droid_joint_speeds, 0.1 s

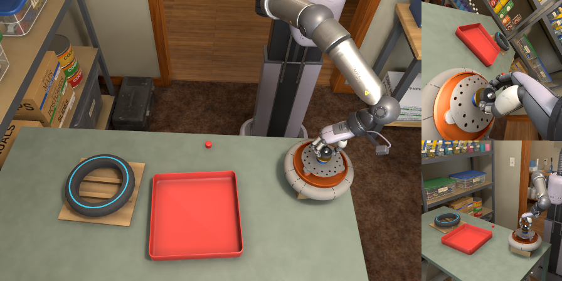R joints 116 -17 29 48 -49 -93 130, 569 -4 165, 0 1 -100, -1 -100 -1, 26, tips 13 20 104, 20 58 105, 5 60 105, -9 34 52. Torso joints 831. Base. Camera 1129 -301 984, -58 -3 -81, -5 100 0

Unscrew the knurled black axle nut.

[0.30, 0.09, 0.06, 0.61, -0.20, 0.46, -0.27, 0.85, 0.000, 0.000, 0.000, 0.000, 0.000, 0.000, 0.000, 0.000, 0.000, 0.000, 0.000, -0.014, 0.000, 0.000, 0.000, 0.00]
